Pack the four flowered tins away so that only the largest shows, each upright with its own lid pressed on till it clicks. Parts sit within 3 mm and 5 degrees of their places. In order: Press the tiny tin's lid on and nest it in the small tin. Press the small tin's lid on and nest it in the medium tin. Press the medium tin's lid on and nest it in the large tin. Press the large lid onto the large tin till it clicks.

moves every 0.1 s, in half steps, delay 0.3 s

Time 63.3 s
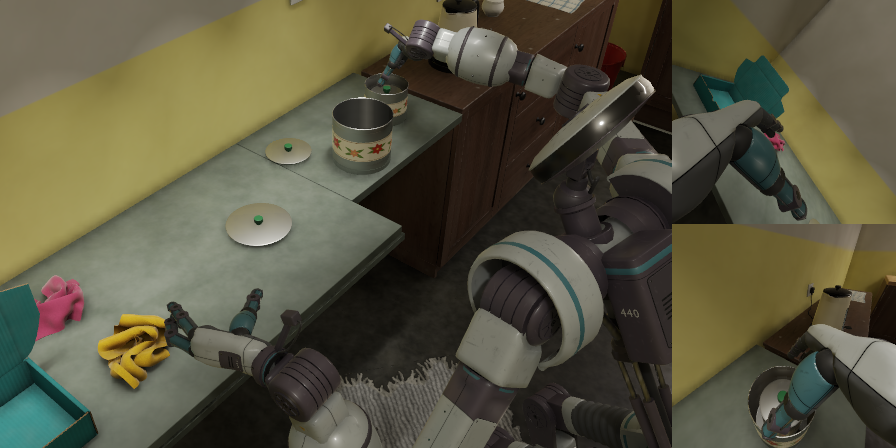C540 R538762744455587520535497594083t521488652i522628653m509554593e655728652 L445725462480520596597493521119t521513652i530370654m506370654e525819409

hold
R478490486501504502500t500509502i500490502
R455482470501506502500t500513502i500486502
R426482450502508504500t500514501i500485501e445488495
R412490442502512504500t500512500i500488500e431490490
R402496435502512504500t500510500i500490500e419494487
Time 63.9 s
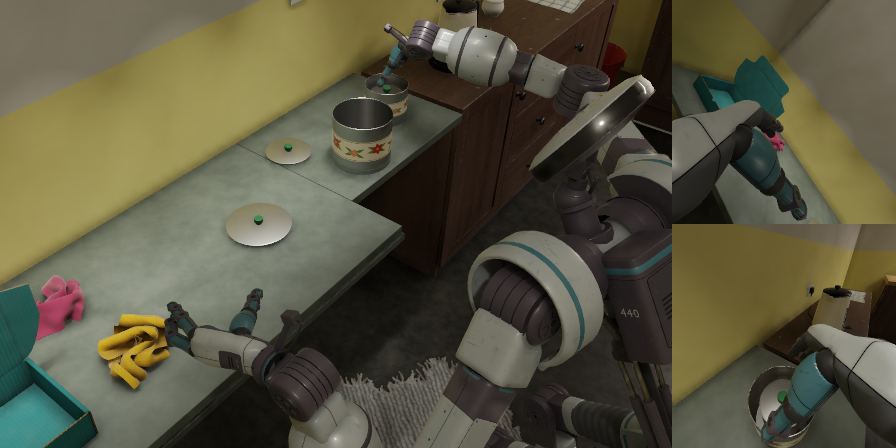C540 R538762744454587520536497593082t522488652i522627653m509554593e654728652 L445725463480520596597493521119t521513652i530370654m506370654e525819409

R402500435502512504500t500509499i500490495e411498484
R402504435504512505500t500509496i501490490e416500479
R404508434504512505500t501510489i502490485e410502476
R404516434502512504500t502511483i502491486e407506470
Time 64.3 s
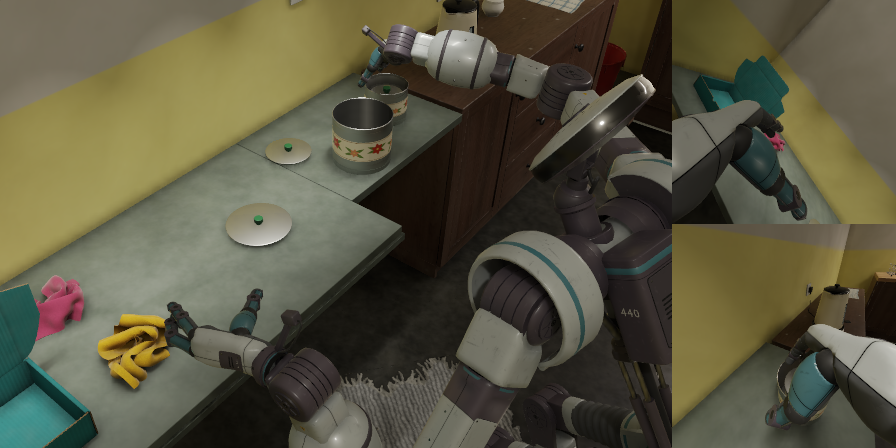C540 R524759734454585524542497591058t522504653i522610654m509554593e641727650 L445725462480520596597493521119t521513652i530370654m506370654e525819409

R405518436502512504500t502508485i502497492e403506465
R405524436502512504500t501504491i501497497e402510459
R405526436504512505500t500505496i500497499e400512454
R407532437504512505500e399516447
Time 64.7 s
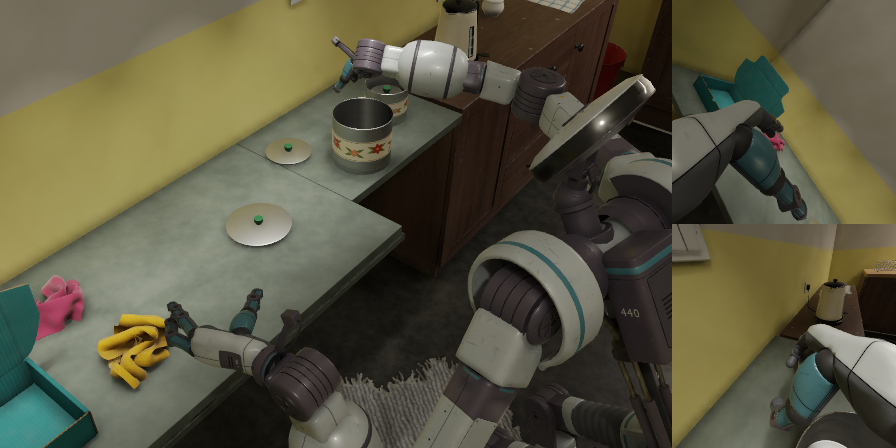C540 R504760721453583529549497587036t523518646i523595641m509554593e623727645 L445725462480520596597493521119t521513652i530370654m506370654e525819409

R410542438504512505500i500498500e401520442
R412550442502512504500t500498502i500499500e398524432
R418560445502512504500t500501500e402530426
R429574451503512505500t500501500e411538426
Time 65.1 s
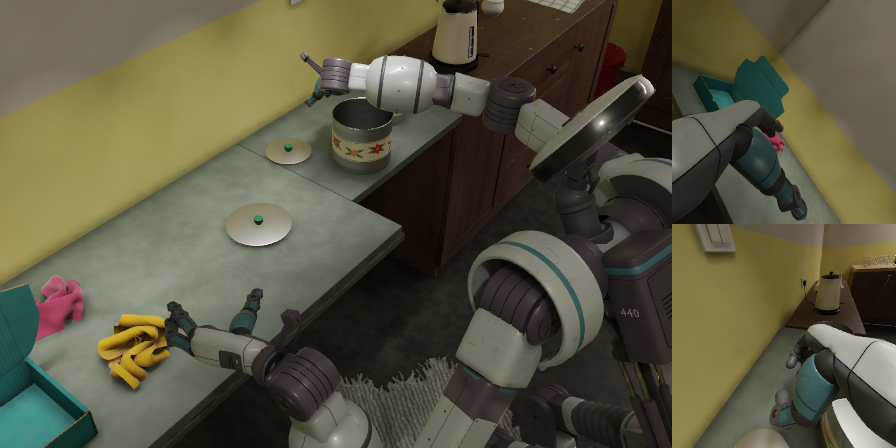C540 R483766707454581535557497582025t524526633i525589635m509554593e603730636 L445725462480520596597493521119t521513652i530370654m506370654e525819409

R444584460504512505500e423544428
R464578475503510503500e442540441
R482562489503508503500
R495534498
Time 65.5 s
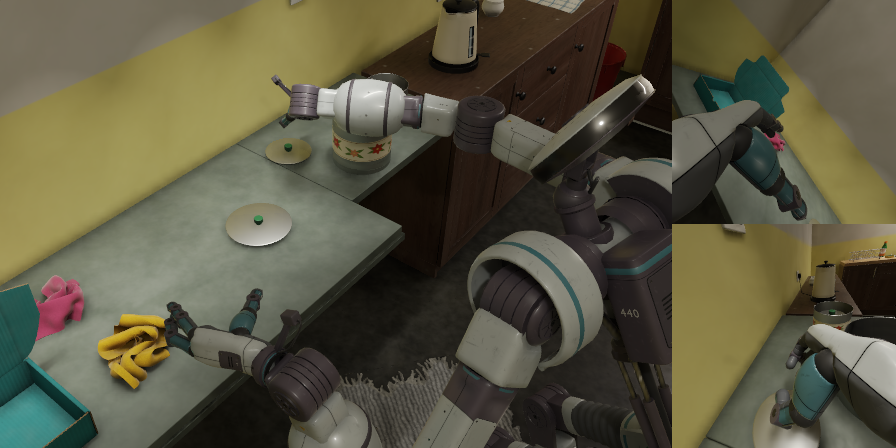C540 R466777696454579540564498577024t524527634i525589635m509554593e584736622 L445725462480520596597493521119t521513652i530370654m506370654e525819409

R500514500
hold
hold
hold
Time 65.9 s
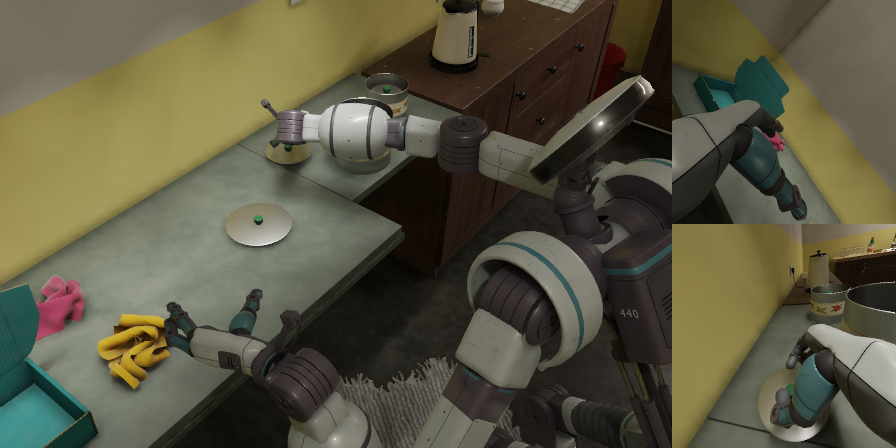C540 R461789693455578544568498573023t524528633i525589635m509554593e575742613 L445725462480520596597493521119t521513652i530370654m506370654e525819408

hold
hold
R502516499t500501500
R504532498t500503499i500497499m500500499
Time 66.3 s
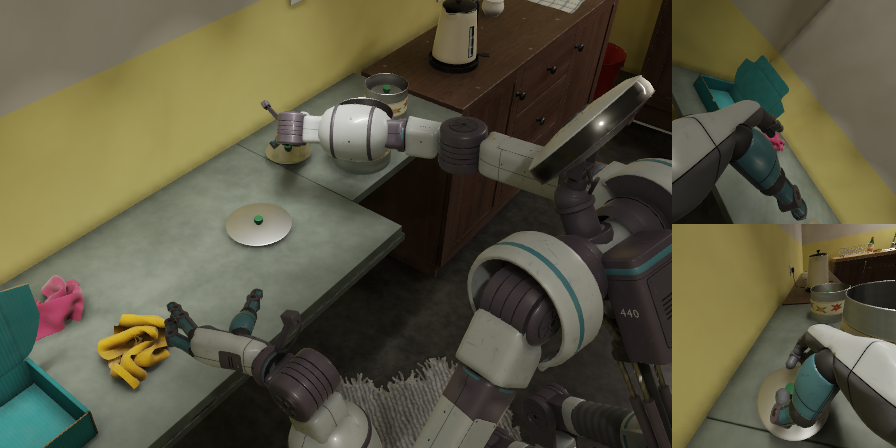C540 R461790693455577544568498573023t524528633i525589635m509554593e575742613 L445725462480520596597493521119t521513652i530370654m506370654e525820408

R504542500t500501500i500498500m499500500
R503536501t500502500i500498500m499500500
R500530500t501506498i501494498m500500498
R499522498t500502500i500497500m501500500
R500512500i500499500
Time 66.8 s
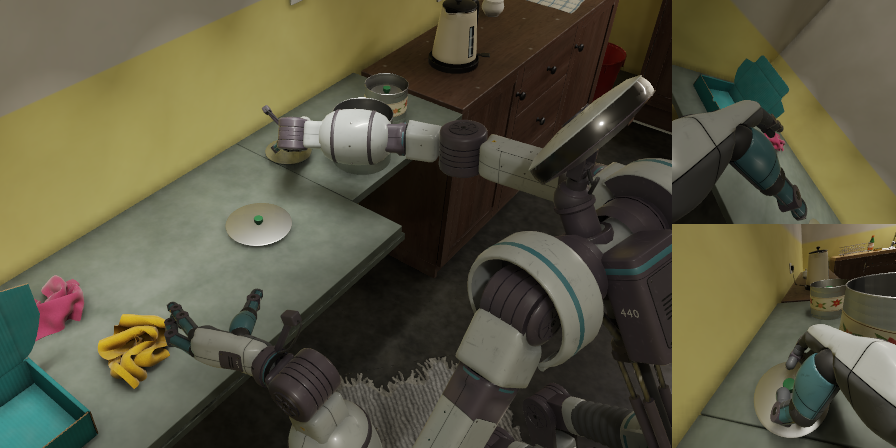C540 R461795693455578544568498573021t524529633i525587635m508554592e576745613 L445725462480520596597493521119t521513652i530370654m506370654e525820409

Rt500504499i501495499m500500499
Rt501510497i502490496m500499496
Rt501510497i502490497
Rt501511497i502491497m500500496
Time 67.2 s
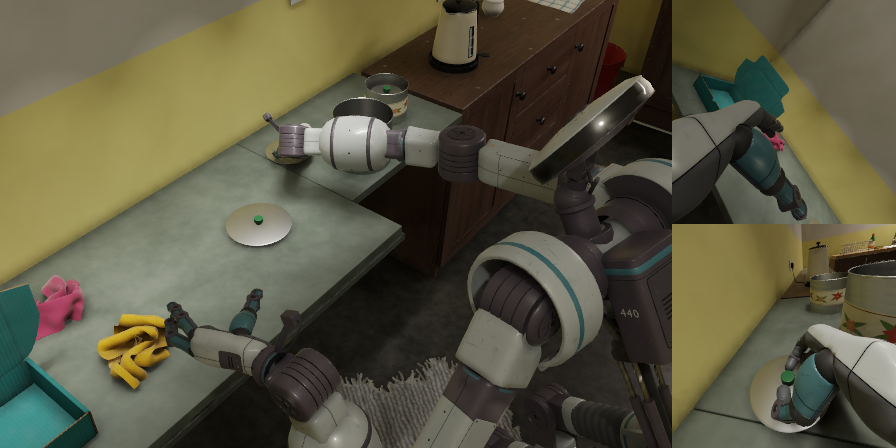C540 R461800693455577544568498573016t525533633i526583635m509554592e575748612 L445725462480520596597493521119t521513652i530370654m506370654e525820408

Ri501491497m500500496
Rt500511496i501489496m500500496
Rt501511496i502488496m500500496
R500500500t501512495i502487495m500500496
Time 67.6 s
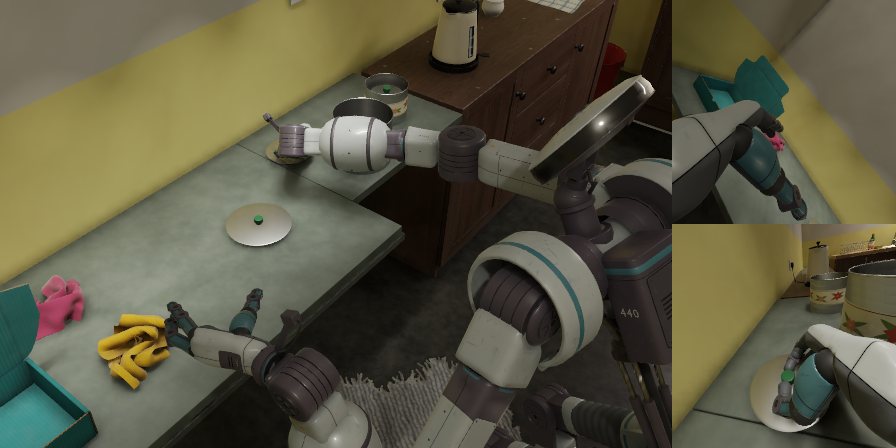C540 R462800693455577544568498573006t525538631i527577633m509554588e575748612 L445725463480520596597493521119t521513652i530370654m506370654e525820409

R500492500m500500496
R500478500t501513495m500501497
R500464500
R500454500
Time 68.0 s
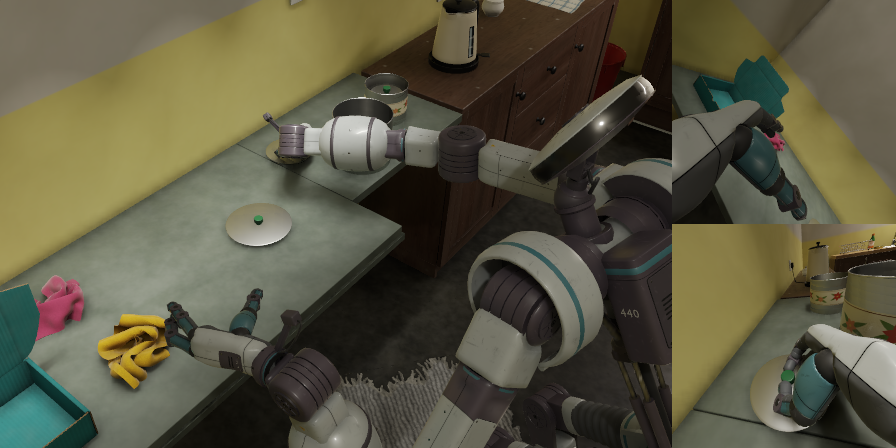C540 R462800693455577544568498573005t525540632i527576634m509554582e575748612 L445725462480520596597493521119t521513652i530370654m506370654e525820409

R500460500
hold
Rm500501499
hold
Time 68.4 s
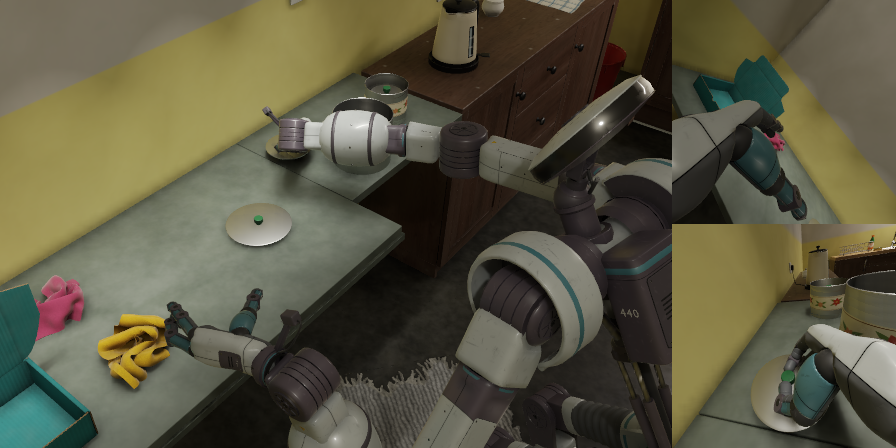C540 R462794693455577544568498573006t524540632i527576634m509555579e576745613 L445725462480520596597493521119t521513652i530370654m506370654e525820409

hold
R503470501500498500500e508478512
R505440502500496500500e517462523
R514406511500492500500e534450540
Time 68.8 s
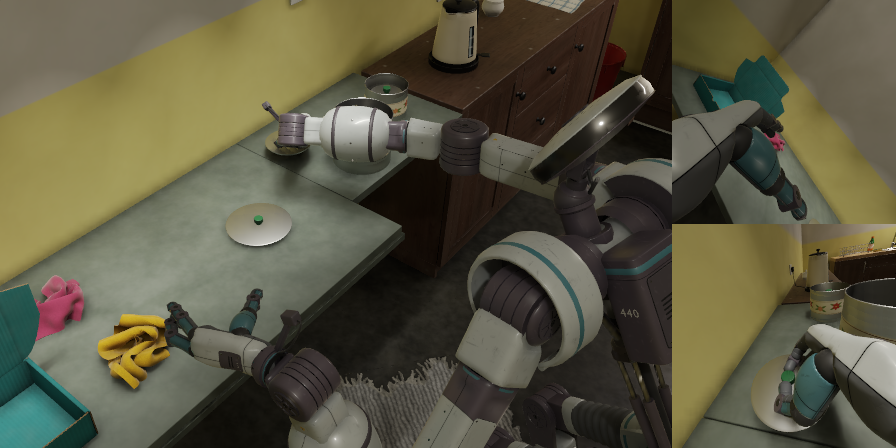C540 R462791693455578544568498573006t524540632i527576634m509556579e576744614 L445725462480520596597493521119t521513652i530370654m506370654e525820409

R525398515498490501500e545450550
R539392528498490501500e558448559
R549400535498490501500e567450560
R562414544500490500500e577458562
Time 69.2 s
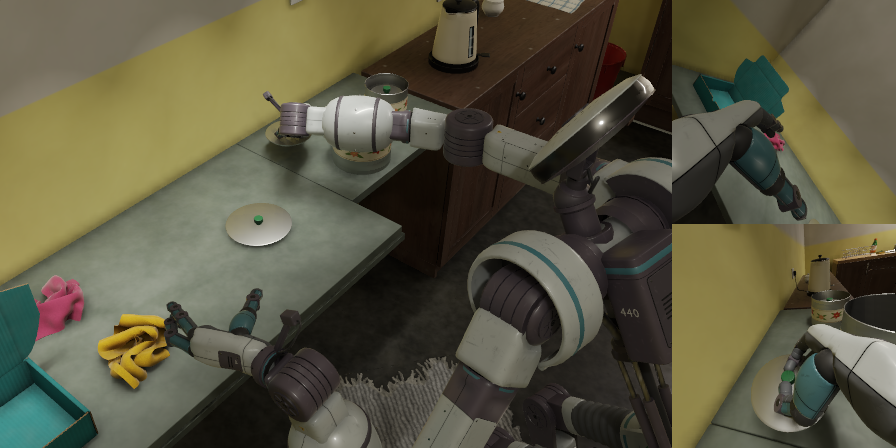C540 R462784693454577544567498574006t524540632i527576634m509556579e580738618 L445725463480520596597493521119t521513652i530370654m506370654e526819409

R572422551500490500500e585464560
R581438557500490500500e593474559
R587446561500490500500e596478555
R594462565500490500500e603488552
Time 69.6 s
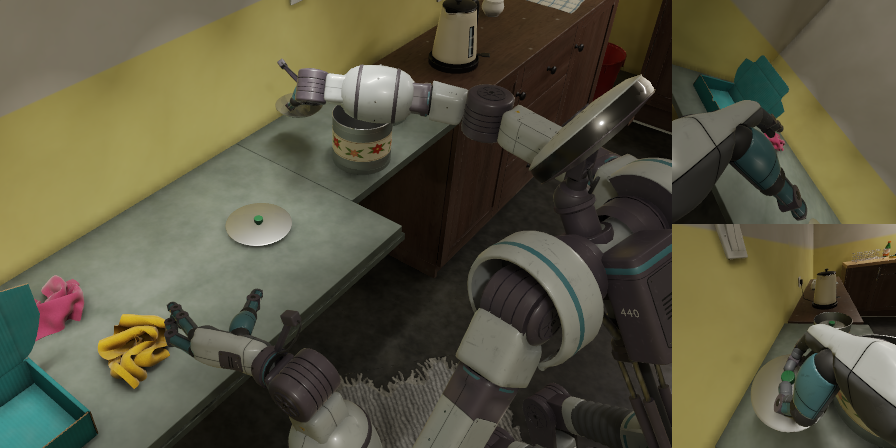C540 R472761700451577540561498579006t524540632i527576634m509556579e593728629 L445725462480520596597493521119t521513652i530370654m506370654e525820409

R594470567498490501500e600492546
R594480567498490501500e600498540
R594488567500490500500e597500535
R596496566500490500500e597504530
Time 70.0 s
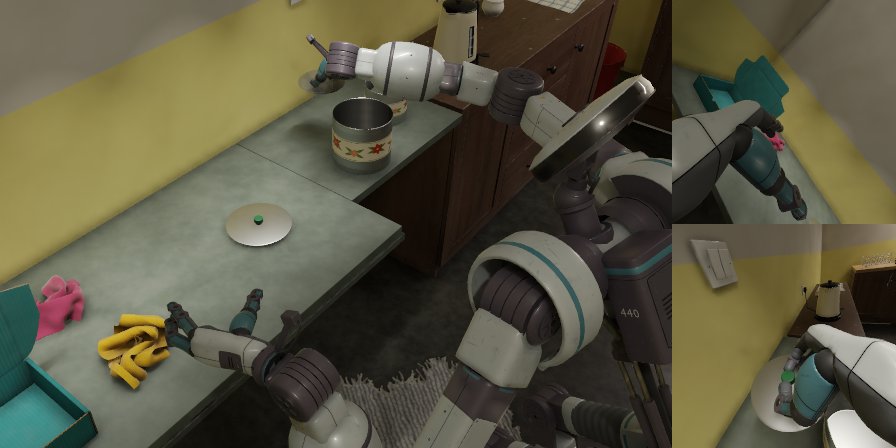C540 R489750712449577537556498583006t524540632i527576634m509556579e612724641 L445725462480520596597493521119t521513652i530370654m506370654e525820409

R597504568500490500500e593508525
R597510568500490500500e593514521
R596520566500490500500e587516517
R593534563500490500500e587522513
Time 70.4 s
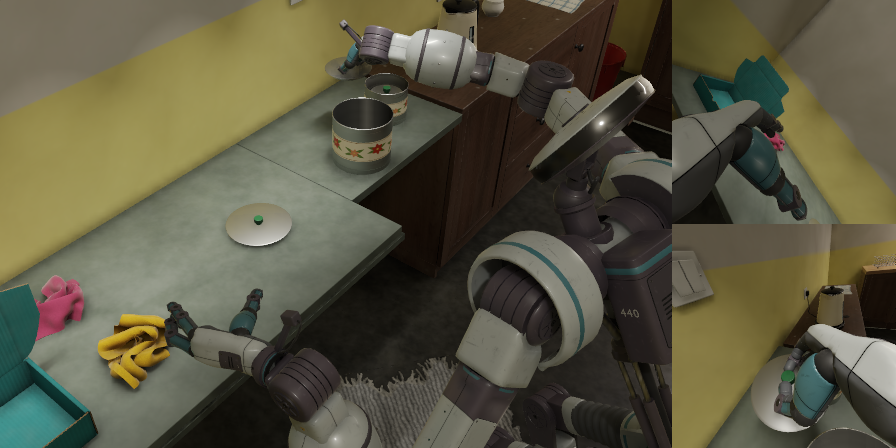C540 R508748725446578533550498587006t524540632i527576634m509556579e632724648 L445725462480520596597493521119t521513652i530370654m506370654e525820409

R584540558500490500500e578520508
R565548545500492500500
R539542528500494500500
R517530512
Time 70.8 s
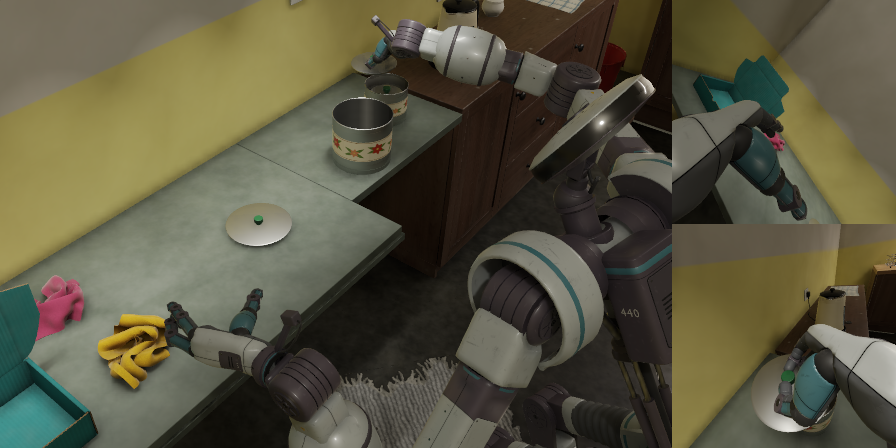C540 R527751738444578529544498590006t524540632i527576634m509556579e651727651 L445725462480520596597493521119t521513652i530370654m506370654e525819409

hold
R500500500
hold
hold
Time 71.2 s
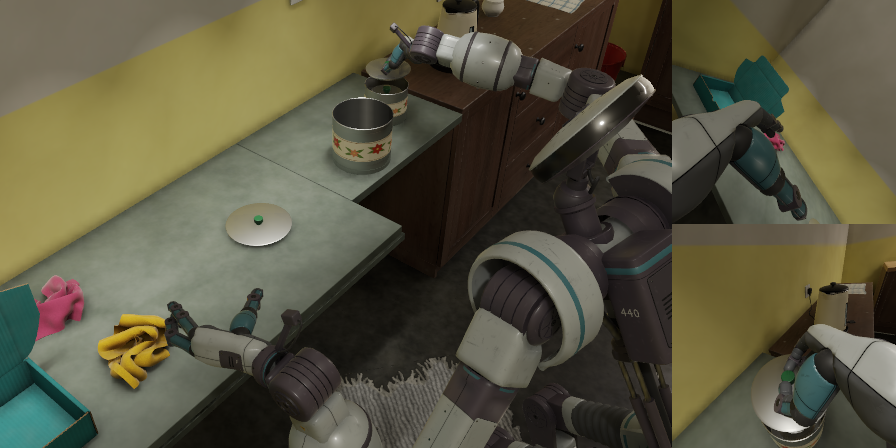C540 R536760745443578526540498592006t524540632i527576634m509556579e659731652 L445725463480520596597493521119t521513652i530370654m506370654e525820409

hold
Rt503513495
R499512498
R497536499
R498552501
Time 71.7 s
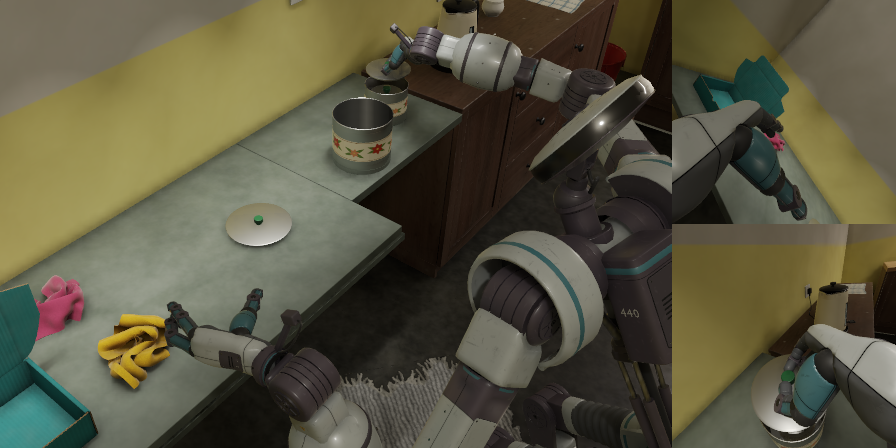C540 R536760745443578526540498592006t524540632i527576634m509556579e659731652 L445725462480520596597493521119t521513652i530370654m506370654e525819409

R497550503
R498536501e502512499
R499528498e502506499
R500524500
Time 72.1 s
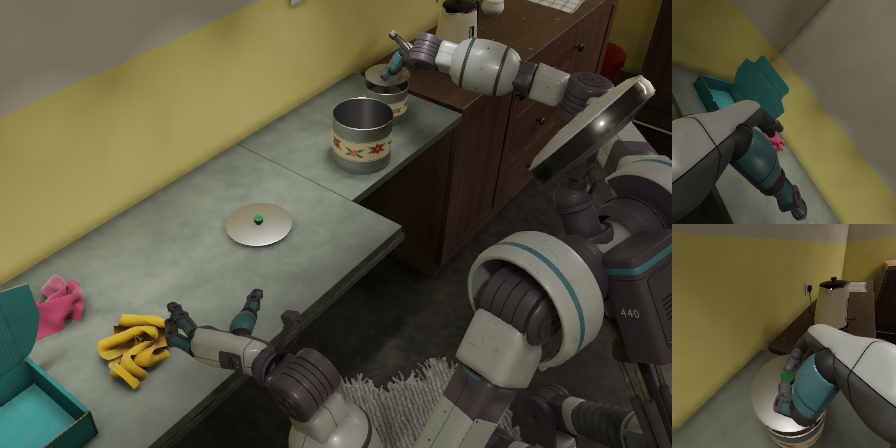C540 R536766745443578526540498592006t525540632i527576634m509556579e659734652 L445725462480520596597493521119t521513652i530370654m506370654e525820409

R498526501
R496532502
R495544503
R495548503
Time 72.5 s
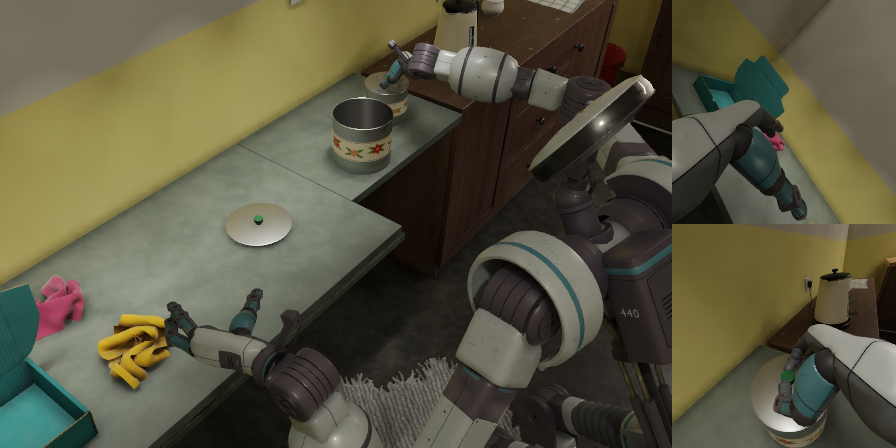C540 R536772745443578526540498592006t525540632i527576634m509556579e659736652 L445725462480520596597493521119t521513652i530370654m506370654e525819409

R495546503
R495534503
R498514501
R500490500e503486501
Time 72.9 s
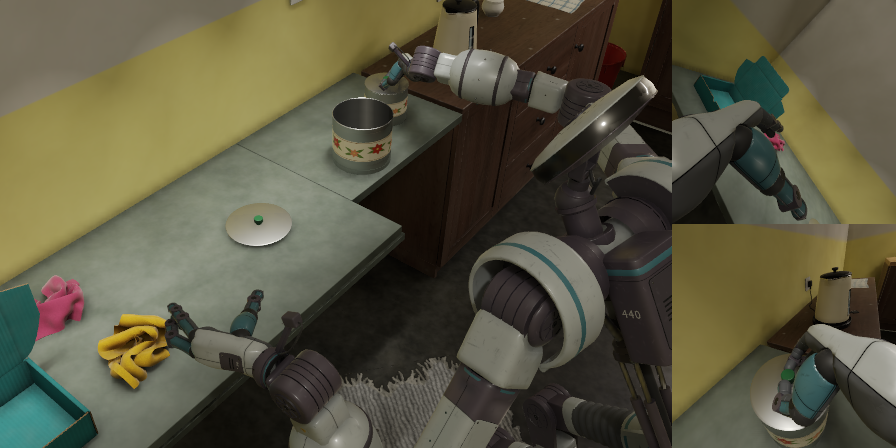C540 R536773745442577527539497592006t526540631i527577633m509556579e658738652 L446725462480519596597493521119t521513652i530370654m506370654e526819409

R500466500e503476501
R500448500e500476500
R501436497501500502500e503474501
R502450495
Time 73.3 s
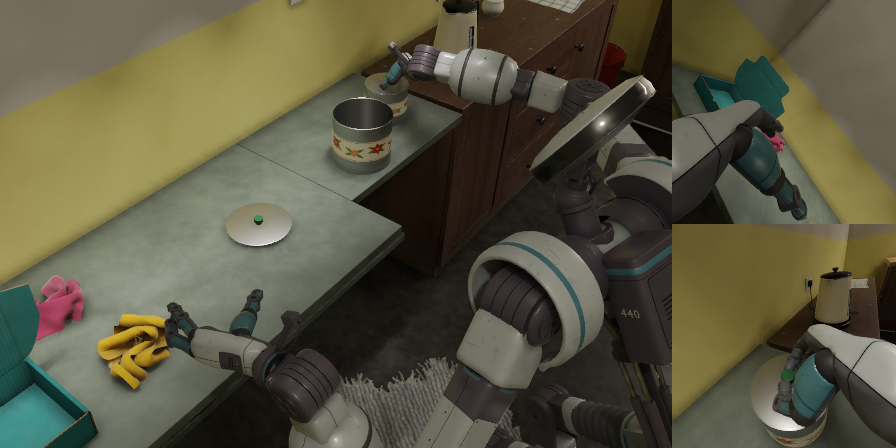C540 R536773745443578526539498592006t525540632i527577633m509556579e659737652 L445725462480520596597493521119t521513652i530370654m506370654e525820409

R501472497
hold
hold
hold
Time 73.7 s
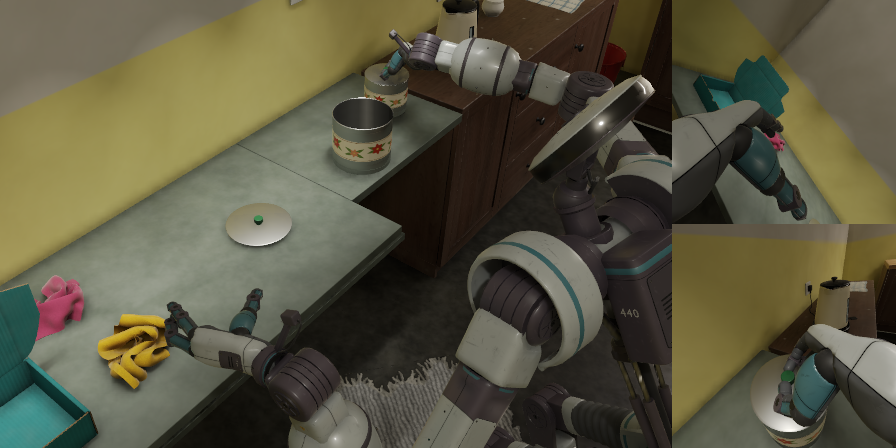C540 R536764745443578526540498592006t525540633i526577634m509556579e659733652 L445725462480520596597493521119t521513652i530370654m506370654e525820408

hold
hold
R502496499
hold
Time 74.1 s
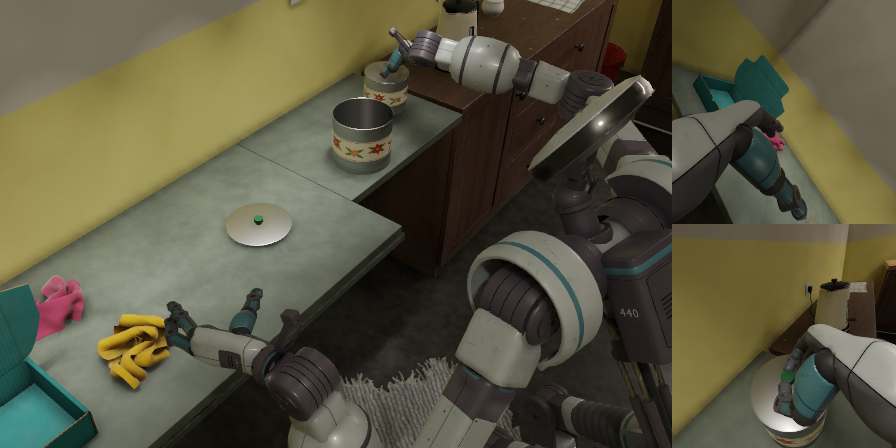C540 R536763745443578526540498592006t524540633i526577634m509556579e659732652 L445725463480520596597493521119t521513652i530370654m506370654e525820408

R502494499
R501488497
R500478496
R499462494500498500500
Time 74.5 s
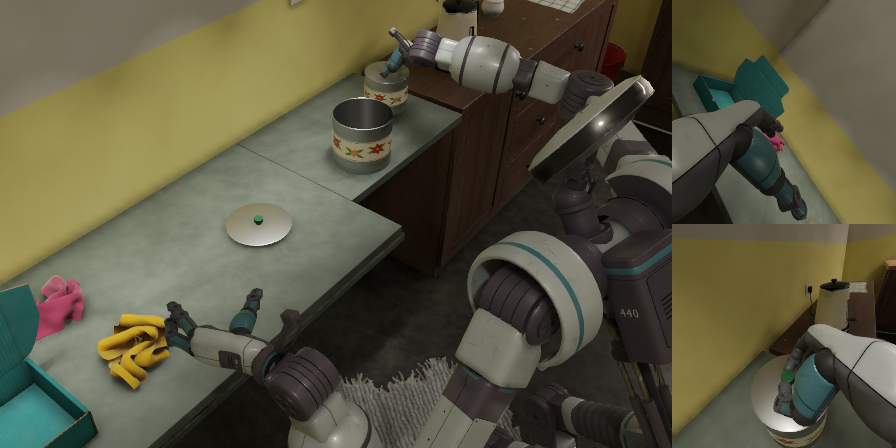C540 R536763745443578526540498592006t524540633i526577634m509556579e659732652 L445725463480520596597493521119t521513652i530370654m506370654e525820408

R499446489500496500500
R496430482500494500500e506468499
R492416473500492500500e502464499
R488404459499492498500e499458498
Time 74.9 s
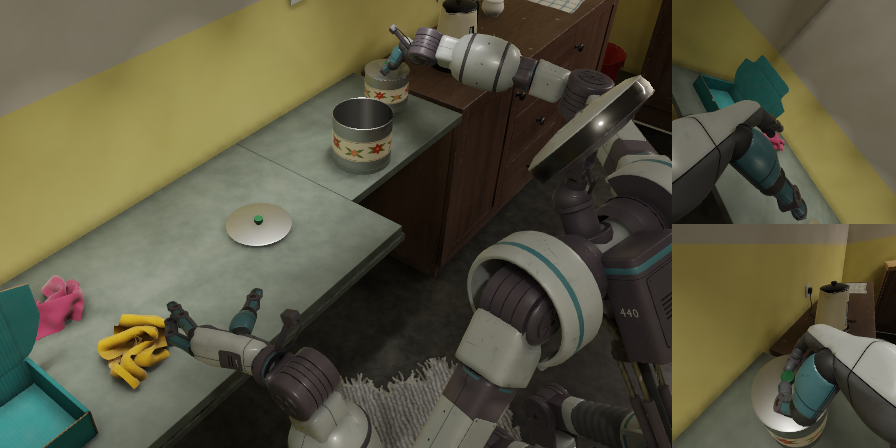C540 R536759745443578526539498592006t524540633i526577634m509556579e659731652 L445725463480520596597493521119t521513652i530370654m506370654e525820408

R485402448500492500500e504458498
R480408437500492500500e499460498
R476416428500492500500e503466497
R471424419500490500500e495468498
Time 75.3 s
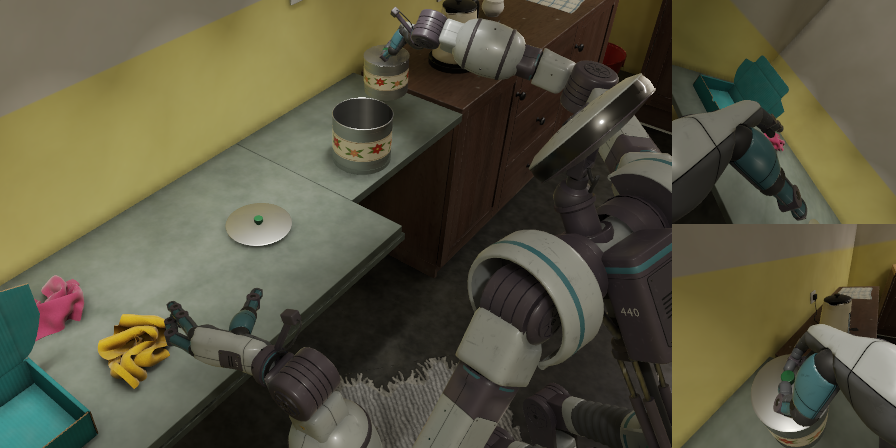C540 R534744740441578523535498594006t524540633i526577634m509556579e659725652 L445725463480520596597493521119t521513652i530370654m506370654e526819409

R470442410499490498500e497472497
R467450403499490498500e492474497
R467464399499492498500t503514493e492482497
R464482398498492501500e490486498
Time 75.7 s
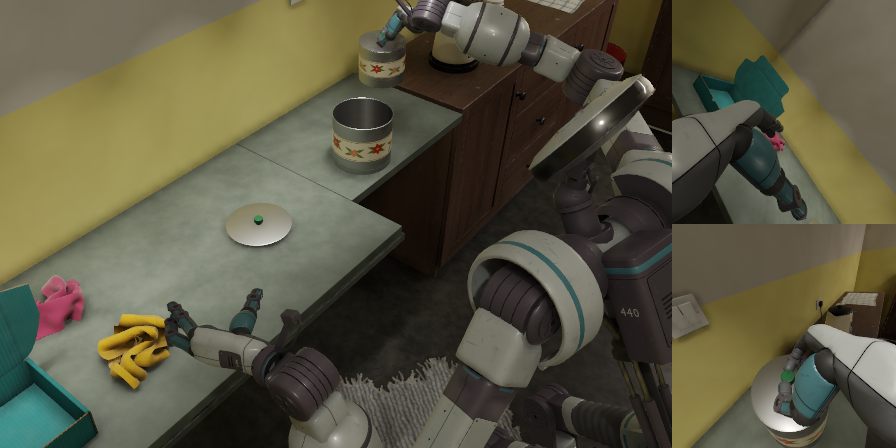C540 R529728726440578520529498596006t524540633i526577634m509556579e660718651 L445725463480520596597493521119t521513652i530370654m506370654e526820409

R465496399498490501500e493494499
R467512409499490498500e491504500
R473524422499492498500e489508501
R478528438498494501500e494508501
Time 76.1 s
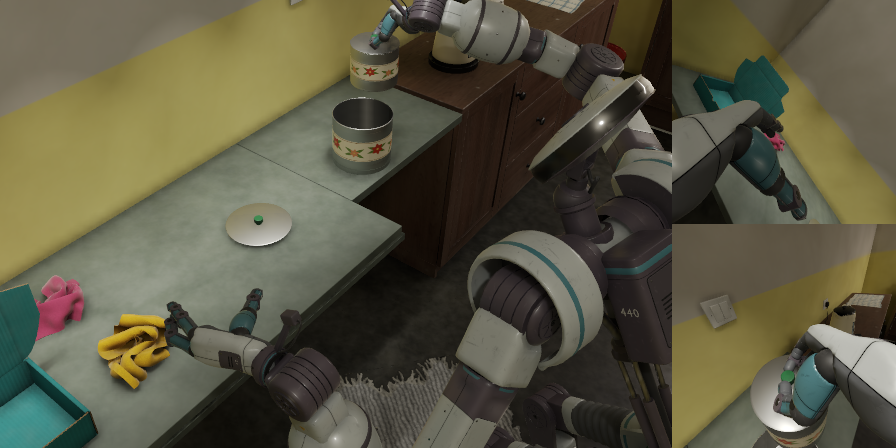C540 R522721706439578517524498597006t525540632i526577634m509556579e658714651 L445725463480520596597493521119t521513652i530370654m506370654e525819409

R485530454e496514502
R491526471499496498500e498510501
R497518484
R499506494
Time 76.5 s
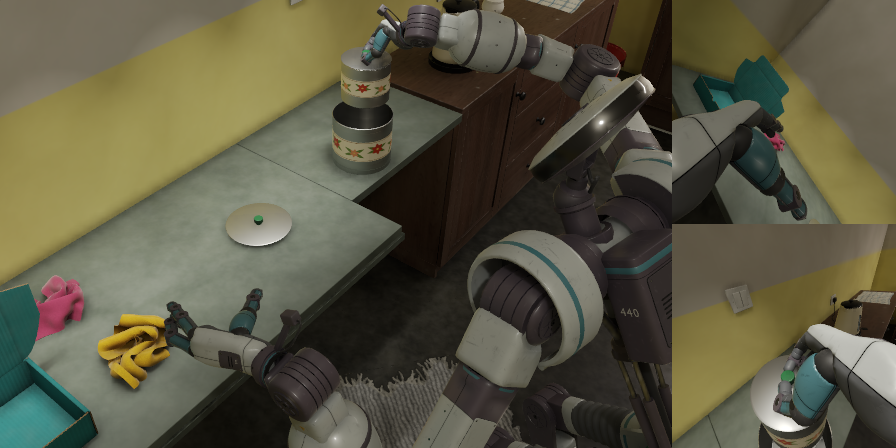C540 R516725689438578513519498598006t525540632i526577634m509556579e657715651 L445725463480520596597493521119t521513652i530370654m506370654e526819409

hold
hold
R502496499
hold
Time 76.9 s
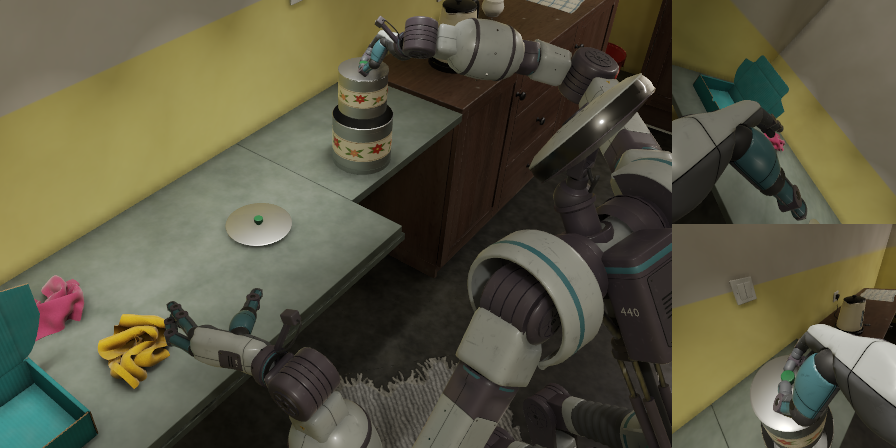C540 R515729685439578512517498599006t525540632i526577634m509556579e656717651 L445725463480520596597493521119t521513652i530370654m506370654e526819409

hold
R502518499
R503544497
R503572497e511536504
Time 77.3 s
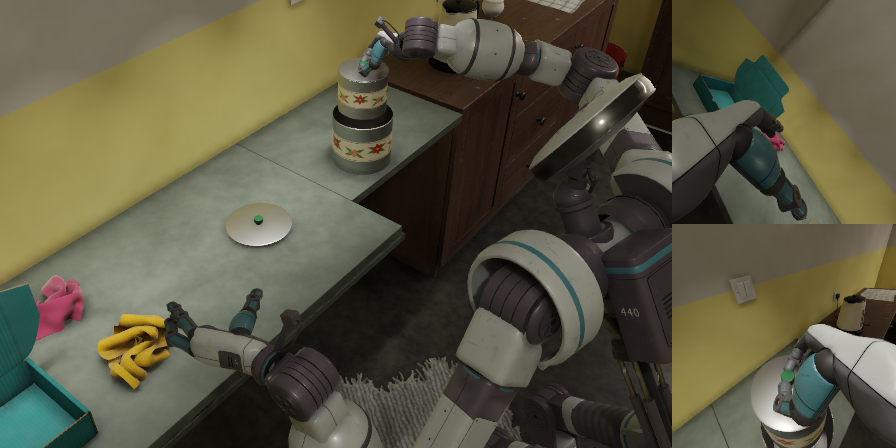C540 R515729685439578512517498599006t525540632i526577634m509556579e656717651 L445725463480520596597493521119t521513652i530370654m506370654e526819409

R501584497e512536503
R502594499e512542503
R501598497e510544502
R501600497e507546501
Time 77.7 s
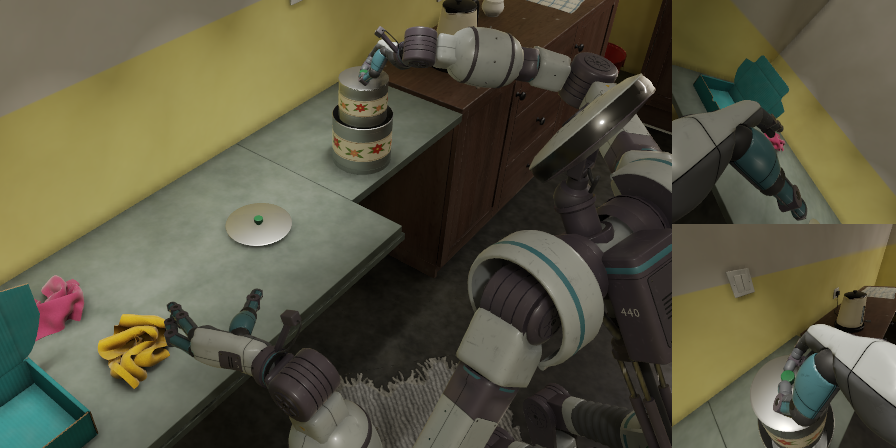C540 R515738685439578512517498599006t525540632i526577634m509556579e657721652 L445725463480520596597493521119t521513652i530370654m506370654e526819409

R500590500t503513494i502488494e506542499
R502572499e506534499
R502552499e506526499
R502532499e504516500
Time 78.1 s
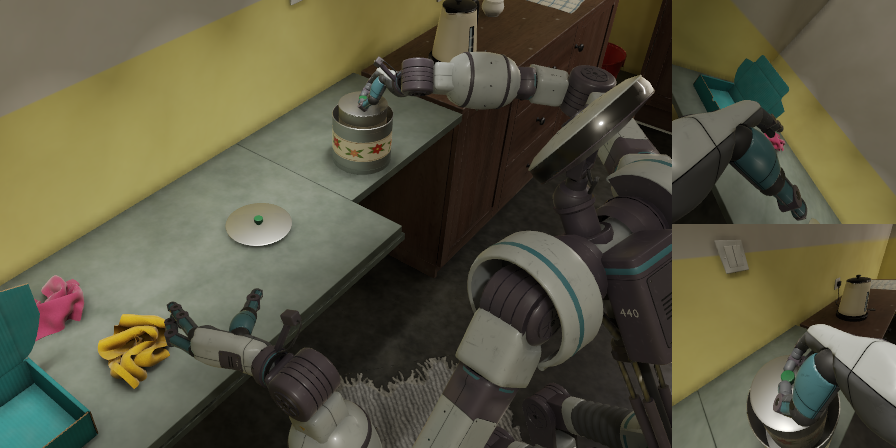C540 R515758685438578512517498599006t525540632i526577634m509556579e659730652 L445725463480520596597493521119t521513652i530370654m506370654e525819409

R502520499500500500500e502510499
R502510499e500502500
hold
hold
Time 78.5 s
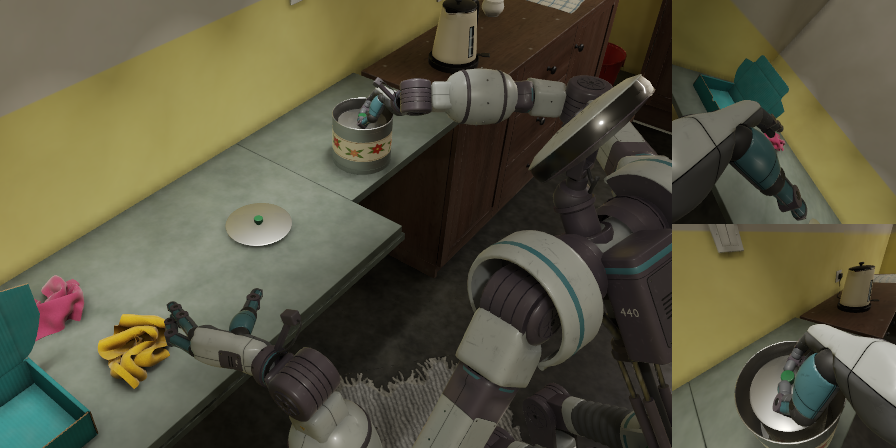C540 R515770685438578512517498599006t526540632i526577634m509556579e660736652 L445725463480520596597493521119t521513652i530370654m506370654e525819409

hold
R502498499t503512495i502489495
R500500500t502507497i501493497
Rt500503499i500497499
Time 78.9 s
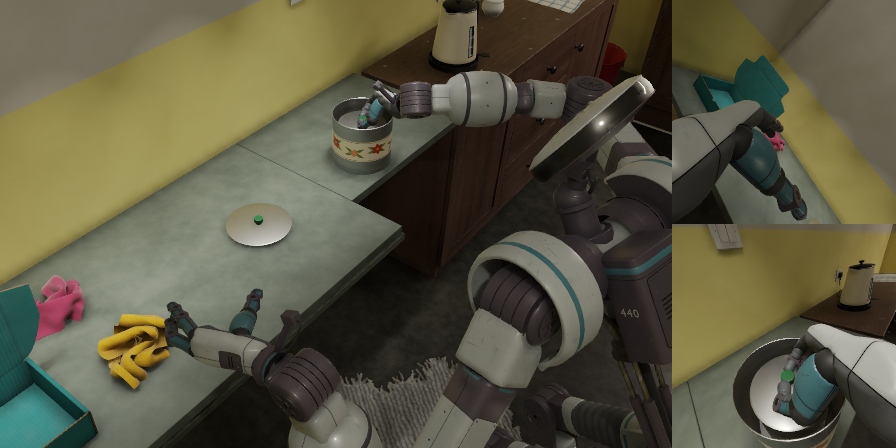C540 R515772685438578512517498599006t526540632i526577634m509556579e660736652 L445725463480520596597493521119t521513652i530370654m506370654e525819409

Rt499500500i500500501
Rt500499500i500501500
R500500500
Ri500501499
Rt501497500i500503499
hold
Rt500497500
Rt499499500i499501501m500499506
R500496500t498498500i499503501m500500507
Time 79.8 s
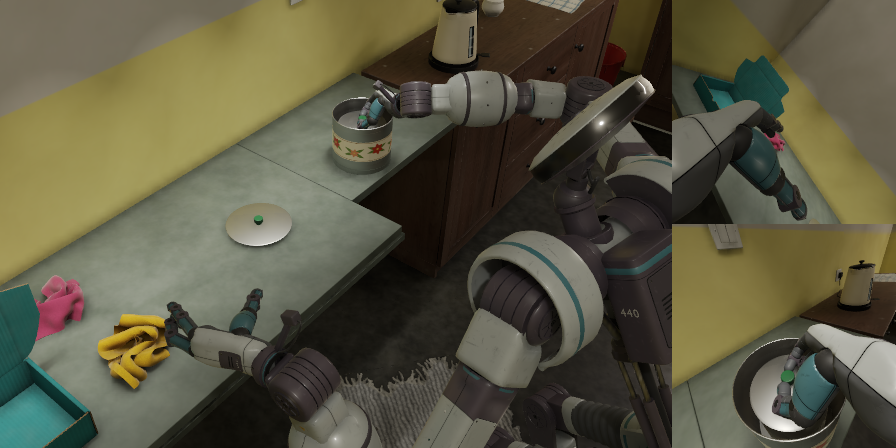C540 R515772685438578512517498599011t526537633i526580634m509556579e660736652 L445725462480520596597493521119t521513652i530370654m506370654e525819409

R500478500m500500507
R499454498t499498501m500500507
R495436494t500495501i500504501m500499506e494470501
R489432485500498500500t500495500i500505500m500499505e489464501
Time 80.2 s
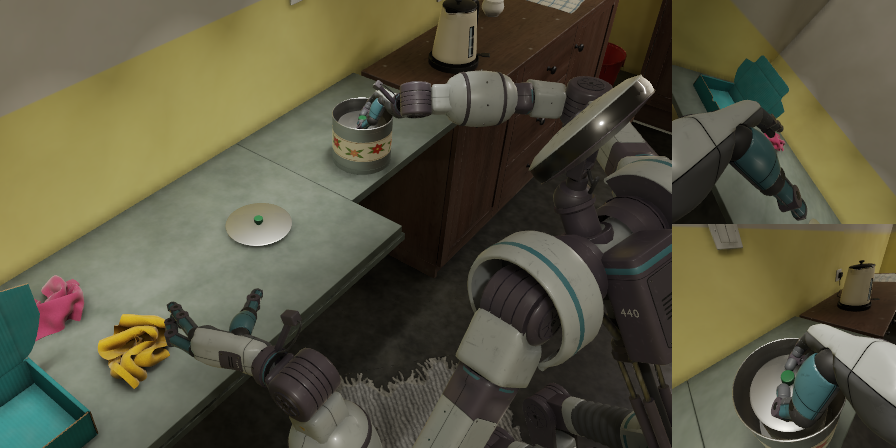C540 R515771685438578512517498599014t525534633i526582635m509555584e660736652 L445725462480520596597493521119t521513652i530370654m506370654e525819409

R465444461500496500500t500496500e469470499
R442466436500494500500e446482496
R422488417500494500500e424492493
R419502414500494500500i499500500e421498490
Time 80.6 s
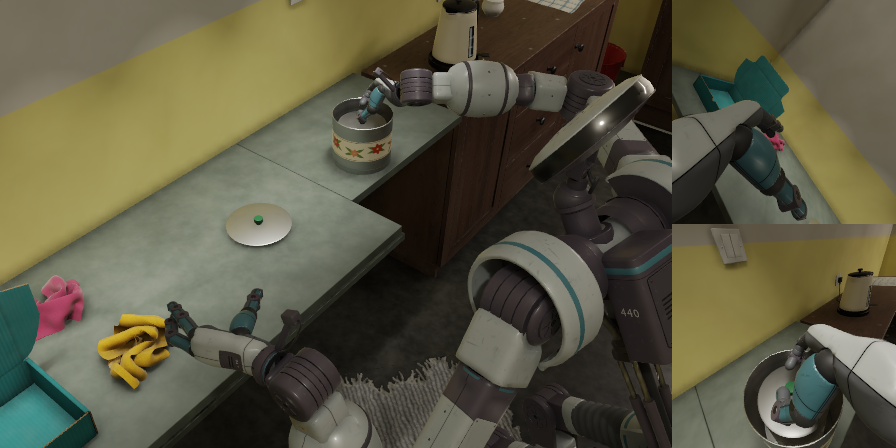C540 R515762684438578512517498599020t524530633i525586635m509555591e659731652 L445725462480520596597493521119t521513652i530370654m506370654e525819409

R418512412500494500500e415504486
R421514415500492500500e420504484
R423520414500492500500e421506481
R423522414500494500500e422508479
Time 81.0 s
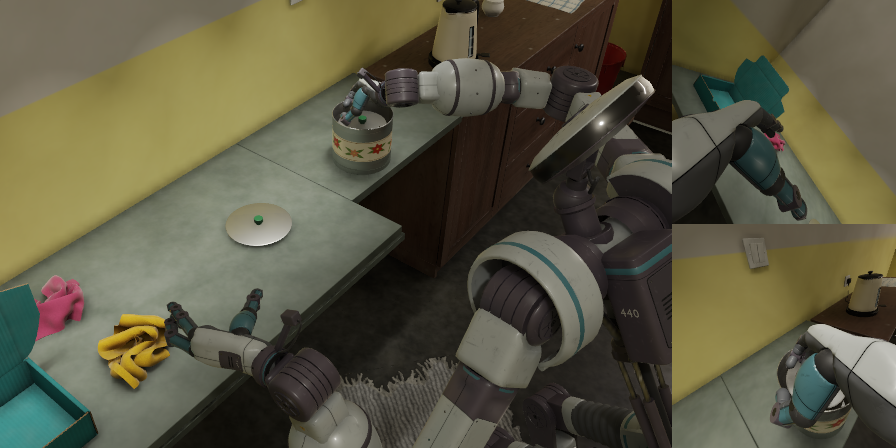C540 R501756669438578509512498599023t524528633i525589635m509554592e646729651 L445725462480520596597493521119t521513652i530370654m506370654e525819409

R422528412500494500500e416512475
R421528415500494500500e419514471
R422532417500492500500e420516469
R425532418500492500500e420516464
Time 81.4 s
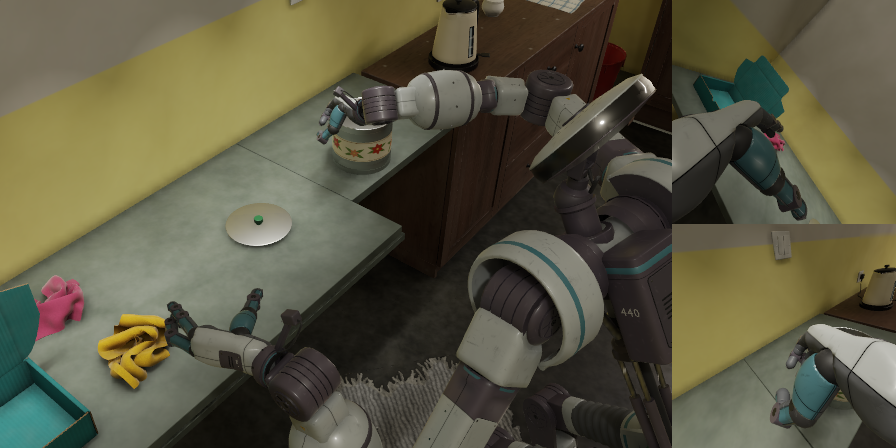C540 R485760651437578506508498600023t524528633i525589635m509554592e629730647 L445725463480520596597493521119t521513652i530370654m506370654e526819409

R428538419500494500500e421520462
R428540419500494500500e424522458
R428548419500494500500e425524455
R429552422501494502500e428526454
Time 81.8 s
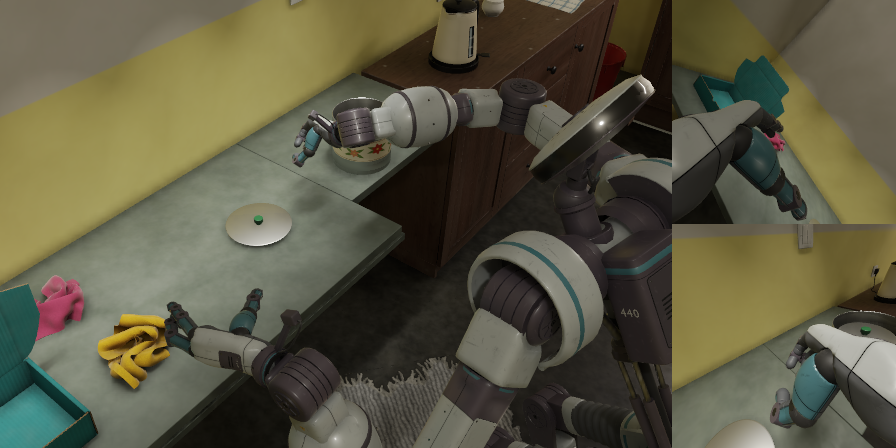C540 R470766634438578503503498600023t524528633i525589635m509554592e612733641 L445725462480520596597493521119t521513652i530370654m506370654e525819409

R434562427501494502500e434532453
R441566435500494500500e444536455
R459564453500494500500e463534467
R477556473e479534479
